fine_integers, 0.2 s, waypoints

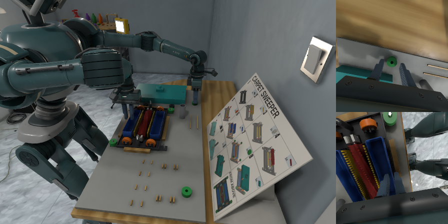R 299 11 58, 0 -4 -100, -100 0 0, 14. L 583 220 45, 0 0 -100, 1 -100 0, 42. Base. Camera 553 -662 543, -10 83 -55, 99 12 0
29948,1073,5803,22038,-21962,472,1426,58295,22009,4530,-31384,-136,-42,4243,0,0,0

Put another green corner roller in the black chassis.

30003,988,4917,22041,-21971,463,1426,58301,21987,4521,-31382,-130,-34,4243,-3,-1,0
